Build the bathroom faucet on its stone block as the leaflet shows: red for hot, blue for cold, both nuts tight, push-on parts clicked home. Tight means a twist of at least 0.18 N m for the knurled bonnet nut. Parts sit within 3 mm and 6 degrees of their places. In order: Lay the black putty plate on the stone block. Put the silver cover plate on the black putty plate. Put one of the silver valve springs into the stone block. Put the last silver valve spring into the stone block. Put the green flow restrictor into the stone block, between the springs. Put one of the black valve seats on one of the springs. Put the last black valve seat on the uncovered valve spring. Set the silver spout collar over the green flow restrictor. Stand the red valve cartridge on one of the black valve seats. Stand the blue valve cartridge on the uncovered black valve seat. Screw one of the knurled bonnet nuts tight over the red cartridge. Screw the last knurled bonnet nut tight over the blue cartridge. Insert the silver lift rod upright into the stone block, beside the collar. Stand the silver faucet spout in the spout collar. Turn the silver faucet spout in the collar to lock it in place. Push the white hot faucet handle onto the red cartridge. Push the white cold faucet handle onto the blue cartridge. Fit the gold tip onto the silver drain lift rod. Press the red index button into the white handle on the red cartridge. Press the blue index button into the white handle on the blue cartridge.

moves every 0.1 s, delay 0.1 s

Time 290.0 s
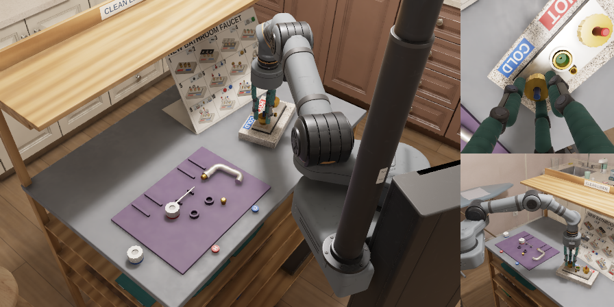C544 R527750551499600500557500582034e536650498

R500499500499552500500
R500499500499533500500
hold
hold
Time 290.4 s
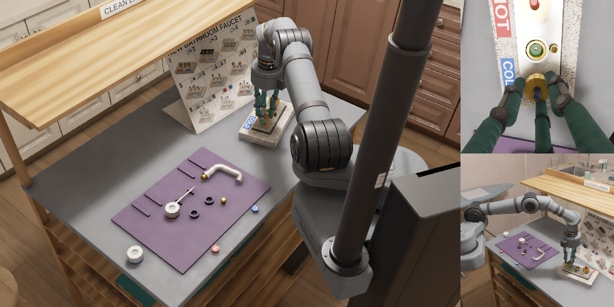C544 R527750551499600500596501527034e536653497

R500499500499500500500
hold
R500499500500500499510
R500499500500499499509
R500499500499494500500
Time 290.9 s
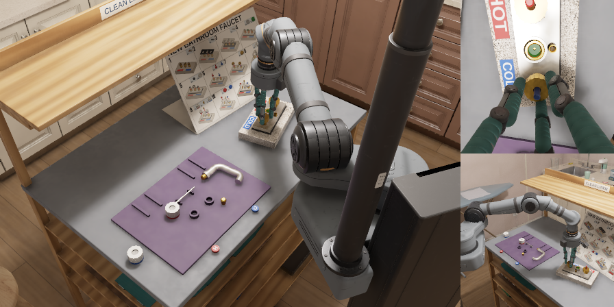C544 R527750551500600501597500526035e536653496

R500501500499476500500
R500501500500457500500
R500500500500448500500
R500500499500447500500
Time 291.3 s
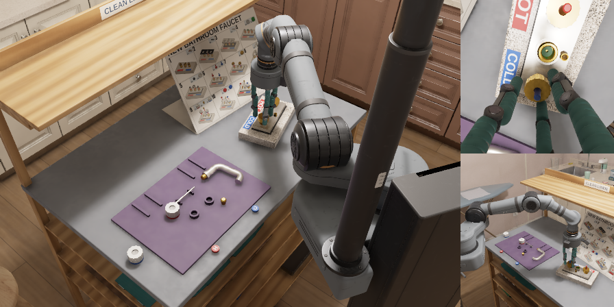C544 R527749551500600500569500572043e536651498

R500500499500447500500
R500500500500447500500
R500500500500446500500e500496503
R500500500500446501500
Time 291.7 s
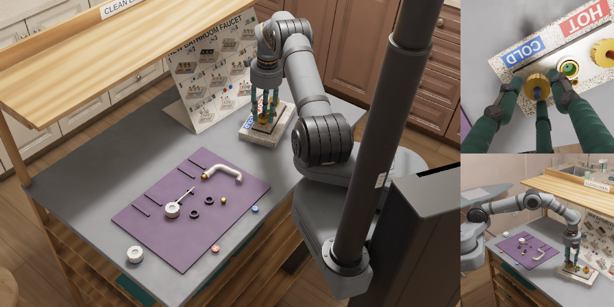C544 R527750551500600500507500600043e536648499

R500500500500447501500
R501500500501447500500
R500500500500447500500
R500500500500447500500e501496502
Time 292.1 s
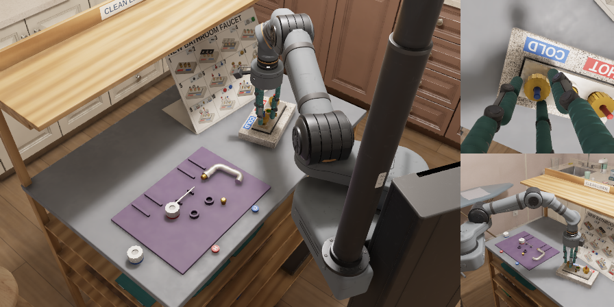C544 R527750551500600500433500574043e536646500

R500500500500446500500
R500500500500446500500
R500499500500447500500
R500500500500447500500
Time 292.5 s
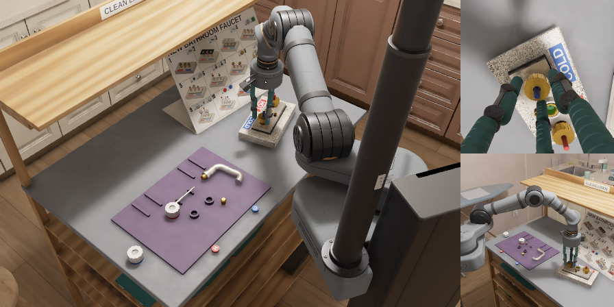C544 R527749551500600500400500503043e536644502

R500500500500446500500
R500500500500447500500e500499503
R500500500499447500500
R499500499500447500500
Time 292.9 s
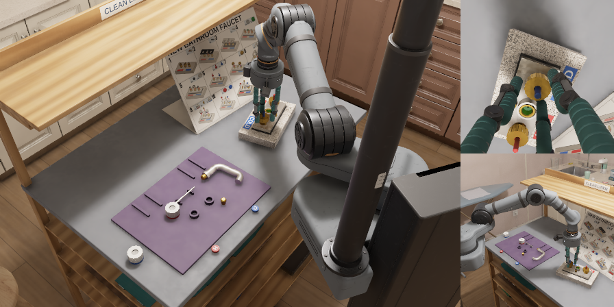C544 R527749551500600500428500430043e537641503

R501501500500447500500
R501500501500446500500
R500500500500446500500
R499500500500447500500
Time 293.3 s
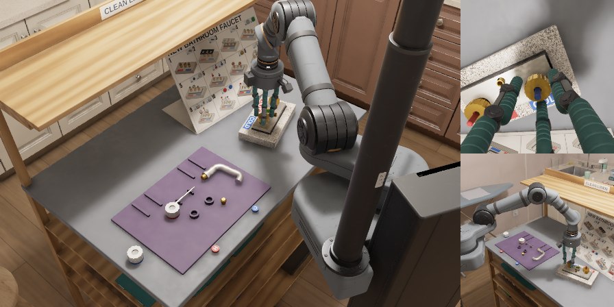C544 R527750551500600500510500401043e537639506

R500500500500447500500
R500500500500447500500e501498502
R500500500500447500500
R500499500500450500479
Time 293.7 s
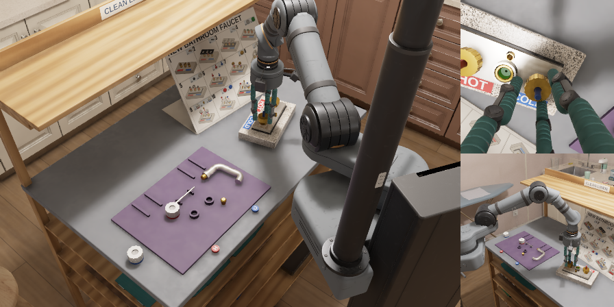C544 R527750551500600500578500438043e538637507

R500499500500467500500
R500500500500490500500
R500501500500519500500
R500500500500542500500
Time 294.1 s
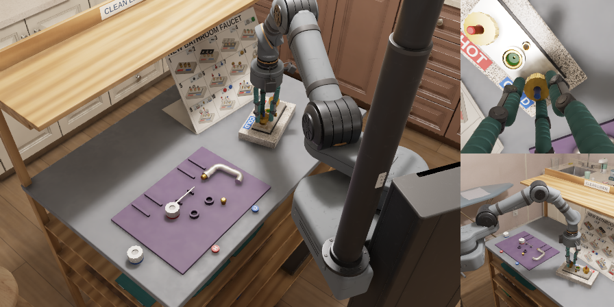C544 R527749551500600500588500452035e538637508

R500500500499553500500
R500500500499554500500
R500500500500554500500e498506495
R500500500500554500500
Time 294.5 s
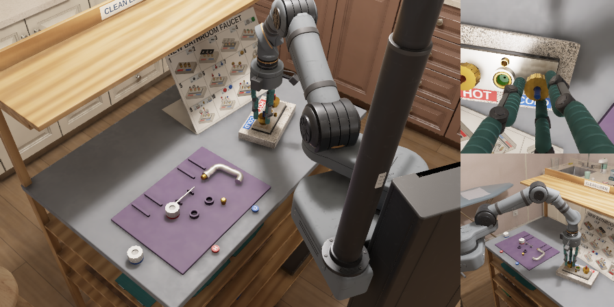C544 R527750551500600500527500404034e537638506

R500500500500554500500
R500500500500554500500
R500500500500554500500
R500500500500554500500e498508495
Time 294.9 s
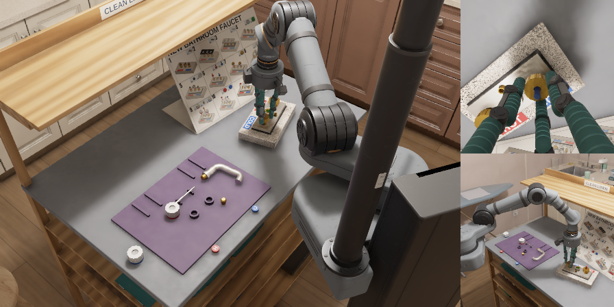C544 R527750551500600500449500414034e537640505

R500500500500554500500
R500500500500554500500
R500500500500554500500
R500500500500554500500
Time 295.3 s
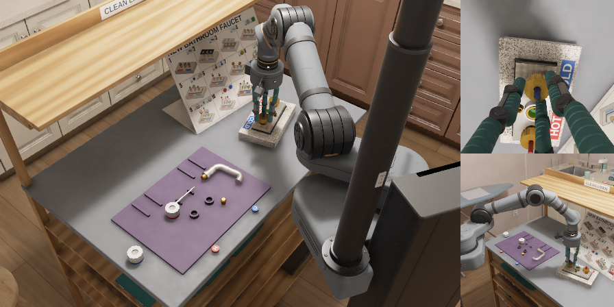C544 R527750551500600500405500468034e536642503

R500500500500554500500
R500500500500554500500e499508495
R500500500500554500500
R500500500500554500500
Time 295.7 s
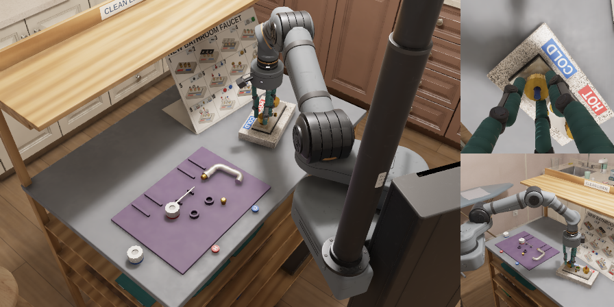C544 R527750551500600500411500546034e536645501

R500500500499554500500
R500499500499554500500
R500499500500554500500
R500499500500554500500
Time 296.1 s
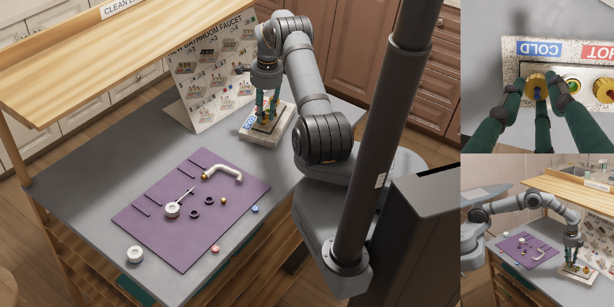C544 R527750551500600500472500596034e536647500

R500499500500554500500e499510495
R500499500500554500500
R500499500500554500500
R500499500500554500500
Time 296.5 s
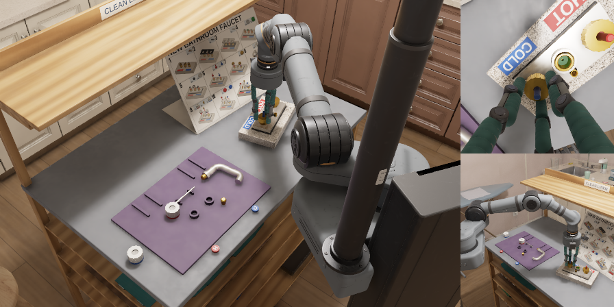C544 R527750551500600500550500587034e536650498

R500499500500554500500
R500499500500550500500
R500499500500532500500
hold
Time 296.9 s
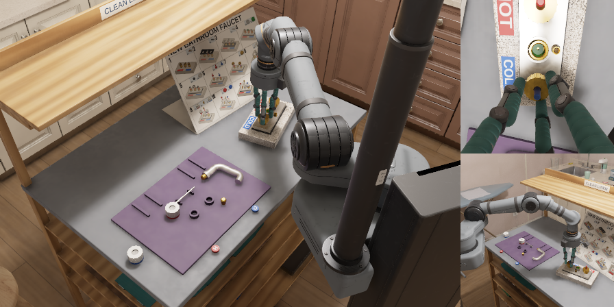C544 R527750551500600500596500527034e536653497

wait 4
R500498500
hold
hold
R500498500500499500510
R500498500500494500509
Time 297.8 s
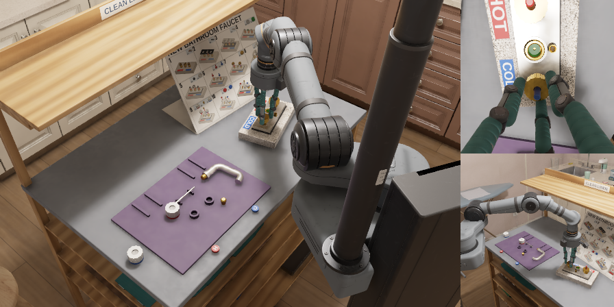C544 R527750551500600500597500526034e536653497

R500498500500476500500
R500501499500457500500
R500501499500448500500
R500500500500446500500
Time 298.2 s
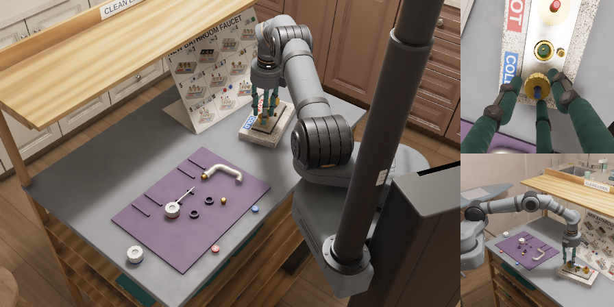C544 R527749551500600500582500557043e536651497

R500500500500446500500
R500500500500447500500
R500500500500447500500e500497502
R501500500500446500500
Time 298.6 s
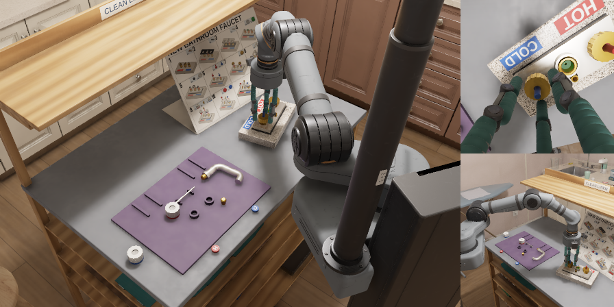C544 R527749551500600500516500599043e536648499

R500500499500446500500
R500500500500447500500
R500500501500447500500
R500500500500446501500
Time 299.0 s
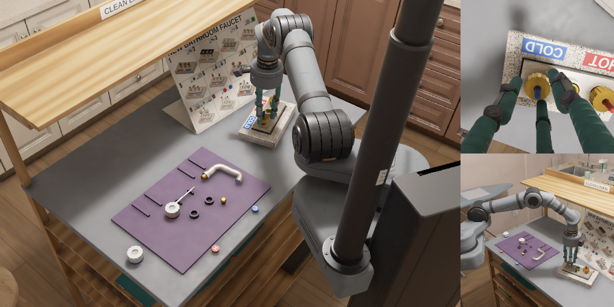C544 R527749551500600500433500574043e536645501

R500500500500446501500
R501500500500447500500e501496502
R500500500500447500500
R500500500500446500500
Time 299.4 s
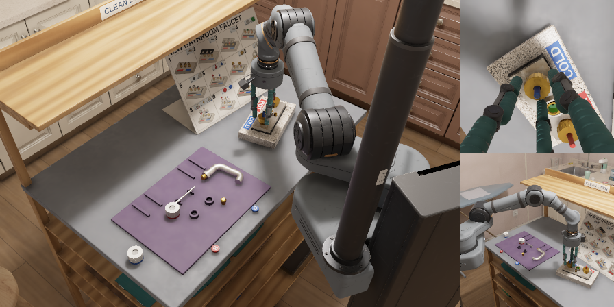C544 R527749551500600500400500503043e536643502

R500500500500446500500
R500500500500447500500
R500500500500447500500
R500500500500446500500e501496502
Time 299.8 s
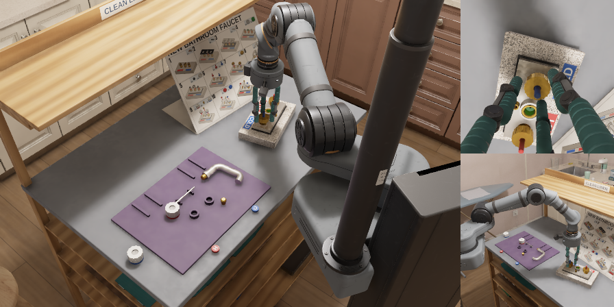C544 R527749551500600500422500437043e537641504

R500500500500446500500
R500500500500446500500
R500500500500447500500
R500500500500447500500
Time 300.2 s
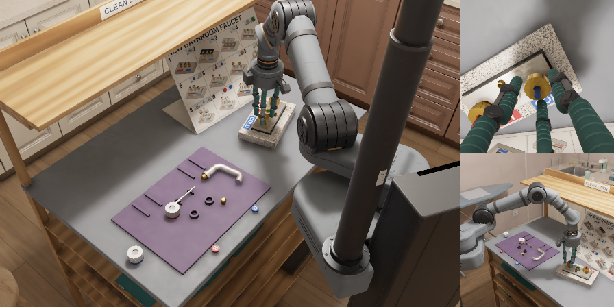C544 R527749551500600500492500400043e537639506

R500499500500446500500e501497503
R500500500500447500500
R500500500500447500500
R500500500500450500479
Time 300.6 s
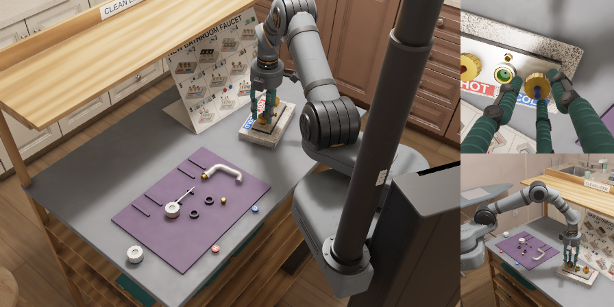C544 R527749551500600500565500424043e538637507

R500500500500467500500
R500500500500490500500
R500500500500519500500
R500500500500542500500
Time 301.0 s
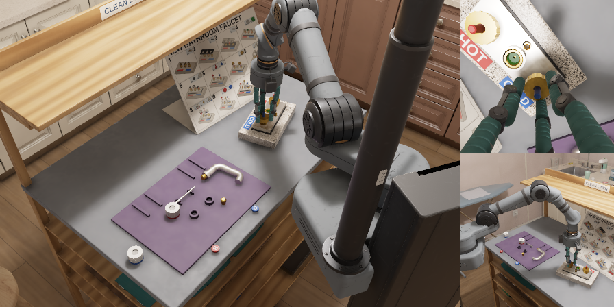C544 R527749551500600500592500460036e538636508

R500500500500552500500e497507494
R500500500500554500500
R500499500500555500500
R500499500500555500500
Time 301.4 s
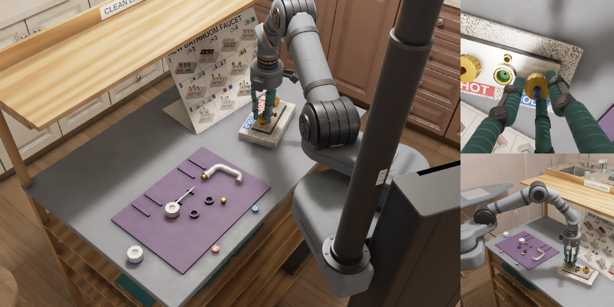C544 R527749551500600500548500412035e537638506

R500499500500554500500
R500499500500554500500
R500499500500554500500
R500499500500554500500e498508495
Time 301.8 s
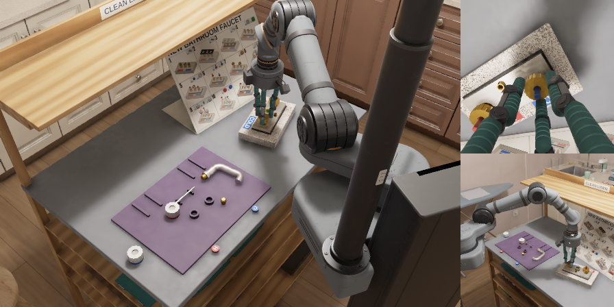C544 R527749551500600500459500409035e537640505

R500499500500554500500
R500499500500554500500
R500499500500554500500
R500499500500554500500
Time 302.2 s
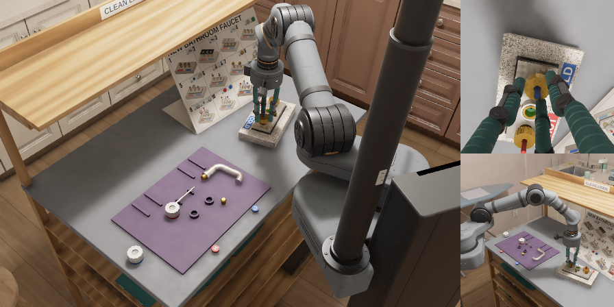C544 R527750551500600500406500467035e536642503

R500499500500554500500
R500499500499554500500
R500499500499554500500e500507495
R500499500500554500500
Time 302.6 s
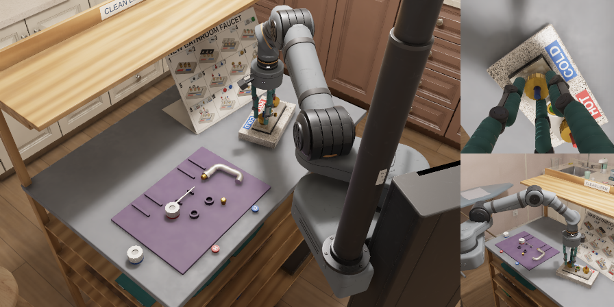C544 R527750551500600500411500545035e536645501

R500499500500555500500
R500499500500555500500
R500499500500554500500
R500499500500554500500
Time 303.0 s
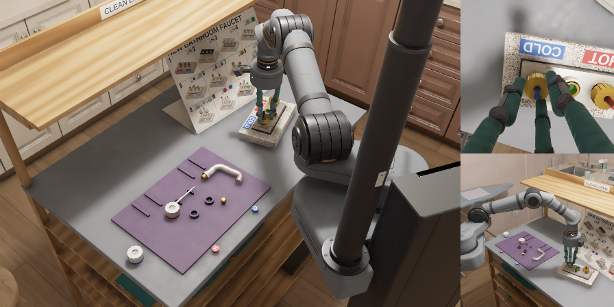C544 R527750551500600500462500593035e536646500

R500499500500554501500e500509497
R500499500500554501500
R500498500500554500500
R500498500500554500500
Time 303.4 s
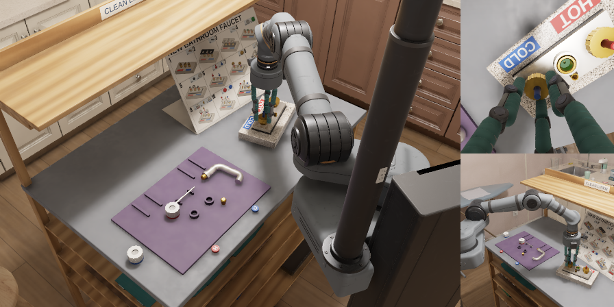C544 R527750551500600500550500587035e535650498

R500498500500554500500
R500498500500551500500
R500498500500532500500
hold
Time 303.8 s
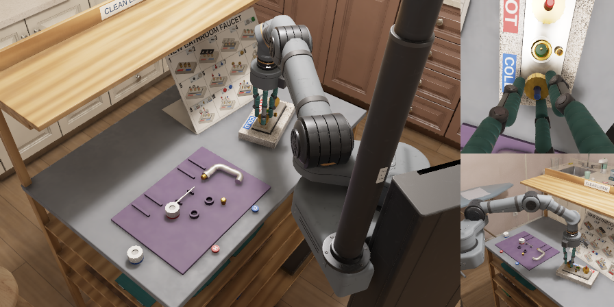C544 R527750551500600500594500535035e535652497

hold
R500498500500500501500
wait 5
R500497500
hold
hold
R500497500500499500510
R500497500500494500508
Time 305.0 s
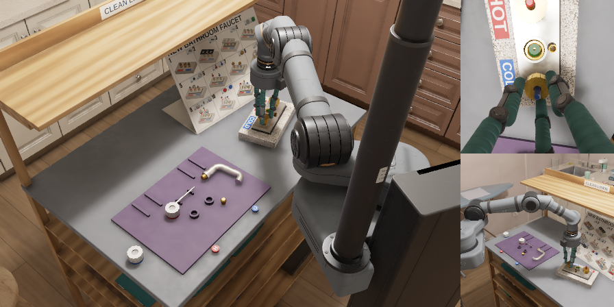C544 R527750551500600500597500526035e535652497

R500498500500477501500
R500502499499460501500
R500501500500452500500
R500501499500450500500
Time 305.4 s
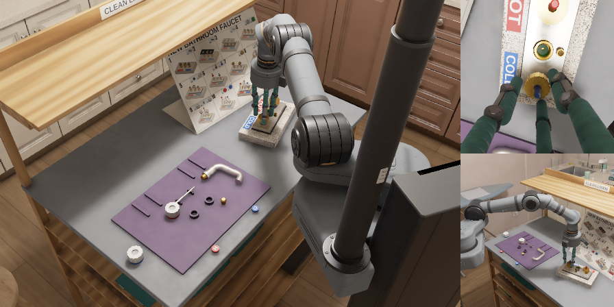C544 R527749551500600500578500563043e536649498

R500500499500450500500
R501500500500450500500
R500500501500450500500e500496503
R500500500500450500500
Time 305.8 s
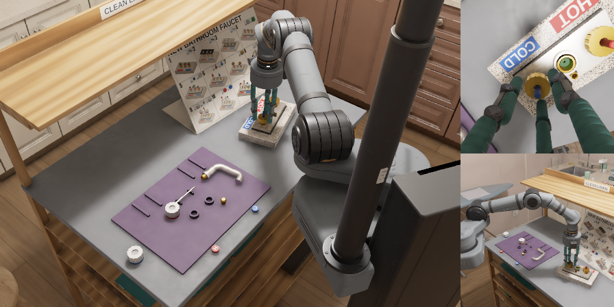C544 R527749551500600500514500599043e536647500

R500500499500450500500
R501500500500450501500
R500500500500450501500
R500500500500451500500e500497502
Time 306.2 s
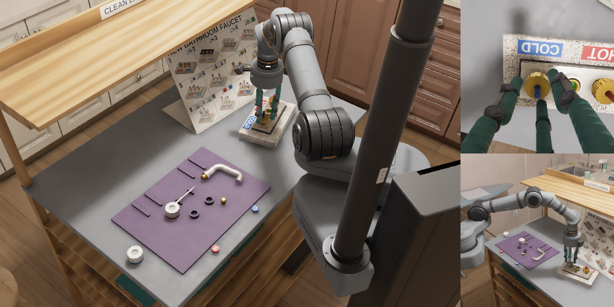C544 R527749551500600500443500582043e536644501

R499500500500450500500
R500500500500450500500
R501500500500450500500
R500500500500454500479
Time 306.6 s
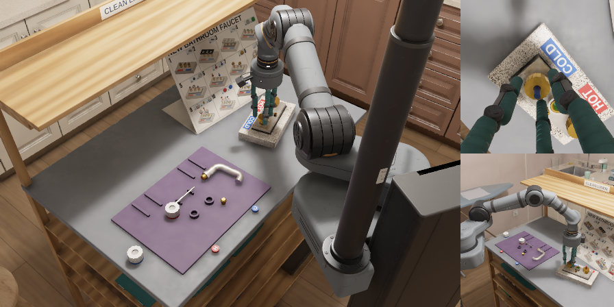C544 R527749551500600500405500531043e536643502

R500499500500470500500
R500500500500490500500
R500500500500517500500
R500500500500539500500e499506496
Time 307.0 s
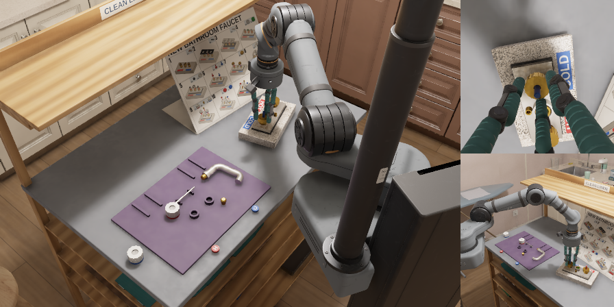C544 R527749551500600500401500489035e536641503

R500500500500549500500
R500500500500550500500
R500500500500550500500
R500500500500550500500
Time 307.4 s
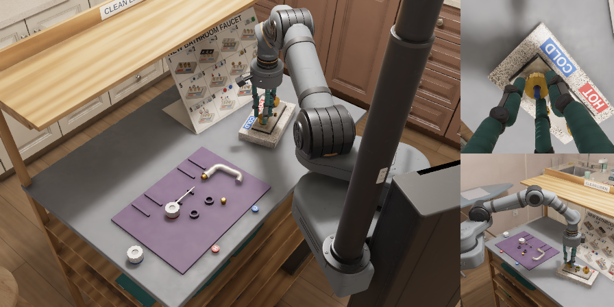C544 R527749551500600500413500549034e536643502

R500500500500550500500
R500500500500550500500e499509495
R500500500500550500500
R500500500500550500500
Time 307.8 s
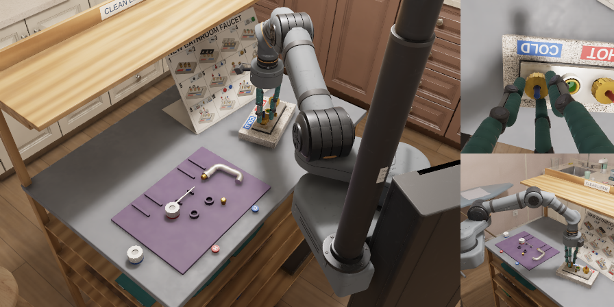C544 R527749551500600500478500598034e536647500

R500500500500550500500
R500500500500547500500
R500500500500530500500
R500500500500513500500
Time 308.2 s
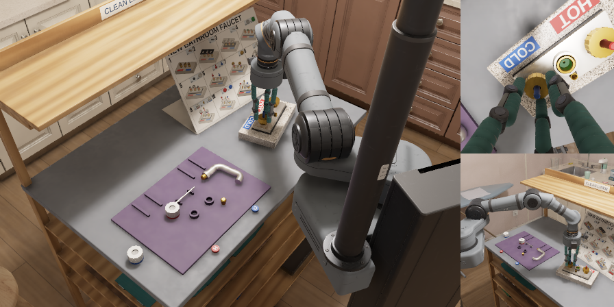C544 R527749551500600500539500592034e536648499

hold
hold
hold
hold
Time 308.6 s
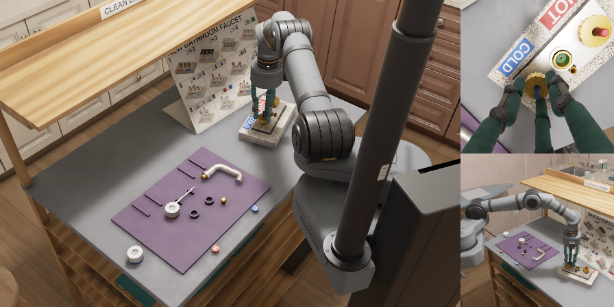C544 R527749551500600500548500588034e536648499

R500501500
hold
R500502500
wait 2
R500502500500513500500
R500502500500523500500
R500502500500519500500
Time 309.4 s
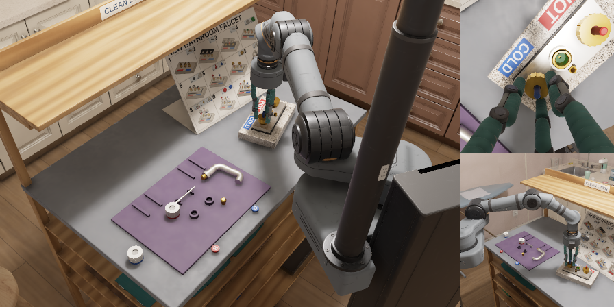C544 R527749551500600500556500583034e536649499

hold
hold
R500502500500503500510
R500502500500502500508
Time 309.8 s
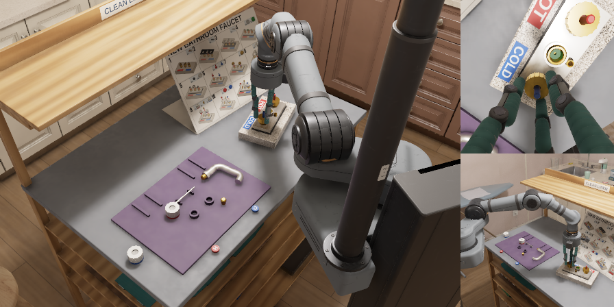C544 R527749551500600500564500577035e536649499

hold
R500500500500501500500
R500498500
R500491500
